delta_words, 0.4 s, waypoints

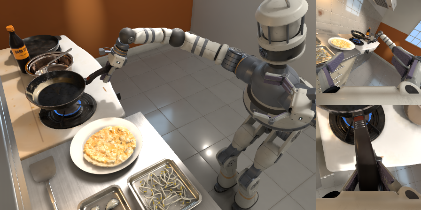R -245 661 921, -50 86 -14, -32 -3 95, 6. L 305 467 562, -88 7 47, 40 -41 82, 120. Camera 737, 0 67 74, 100 0 0

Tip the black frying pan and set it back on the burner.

R left 4 down 43 near 2 tipnear 3 cw 1 tipright 2 close 6 L right 0 tipaway 0
